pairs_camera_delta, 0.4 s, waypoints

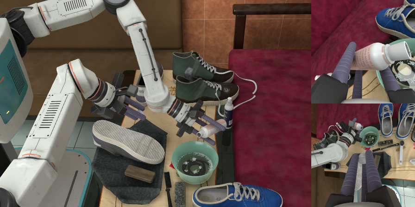R -48 32 1107, 66 40 64, 47 44 -76, 22. L 213 107 1285, 85 53 5, -48 80 -36, 53. Camera 1090, -7 -74 -67

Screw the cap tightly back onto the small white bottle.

R: position x=+0 y=+0 z=+0 grip=-9 | L: position x=-16 y=-9 z=-13 rotation rx=-13.7 ry=-8.3 rz=-1.0 grip=-8
